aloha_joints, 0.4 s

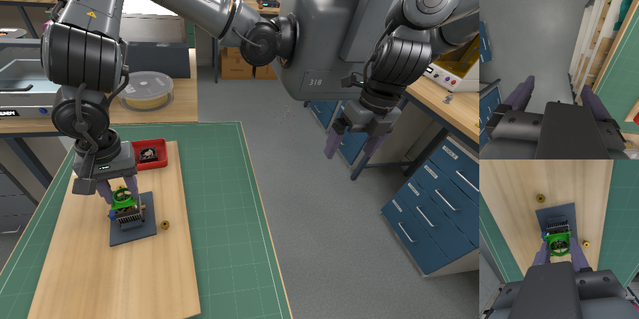R joints 4 117 -21 107 -67 21 -86, 337 -580 106, 0 0 -100, -20 98 0, 40. L joints 134 2 -105 115 -58 34 -152, 315 -58 181, 0 0 -100, 0 -100 0, 94. Torso joints 629. Base. Camera 665 -399 520, -70 15 -70, 15 99 7
[2.342, 0.027, -1.828, 2.008, -1.006, 0.597, -2.659, 1.00, 0.072, 2.048, -0.358, 1.863, -1.164, 0.375, -1.501, 0.42, 0.629, 0.000, 0.000, 0.000]

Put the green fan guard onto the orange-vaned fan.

[2.342, 0.028, -1.828, 2.008, -1.006, 0.597, -2.659, 1.00, 0.067, 2.040, -0.362, 1.863, -1.157, 0.365, -1.500, 0.32, 0.629, 0.000, 0.000, 0.000]
